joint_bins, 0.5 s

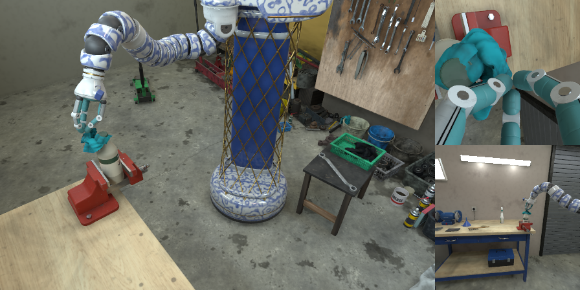R joints 58 33 -27 10 0 -35 73, 949 -441 284, 48 -13 -87, 21 -95 25, 5, tips 0 -3 148, 11 8 148, -10 10 147. Torso joints 501. Camera 1590 113 779, -78 -17 -60, -21 98 0

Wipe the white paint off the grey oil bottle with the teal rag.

124 129 130 127 130 129 128 64 128 128 128 128 128 128 128 128 128 128
